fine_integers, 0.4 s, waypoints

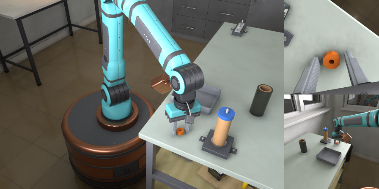R 526 -364 20, 0 0 -100, -77 -64 0, 42. Camera 643 -1002 686, -30 72 -62, 93 38 -1
52616,-36428,1956,-28443,13272,-4,4225

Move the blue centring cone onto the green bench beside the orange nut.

53040,-36428,10975,-28530,13104,-37,4749
